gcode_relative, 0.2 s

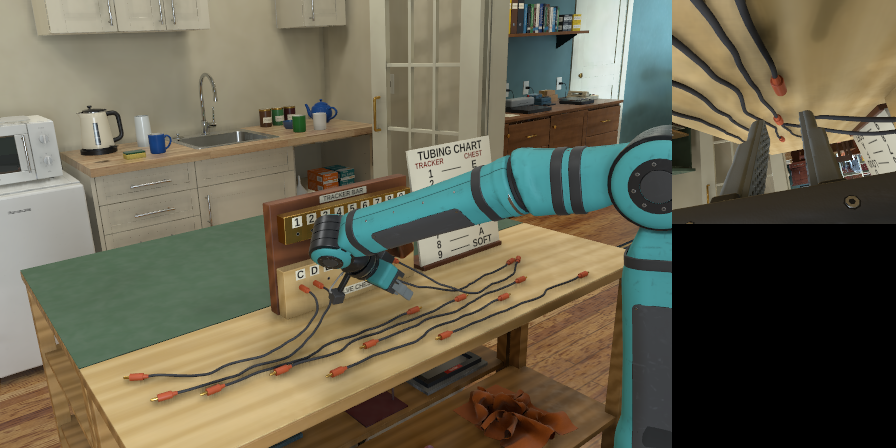R 334 -458 62, -66 -35 -67, 47 -88 0, 26. Base. Camera 610 638 568, -13 -95 -30, -99 14 -4

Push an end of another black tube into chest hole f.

G91 G1 X-15.4 Y-8.0 Z-25.1 A0.0 B0.0 C0.0 S21.6
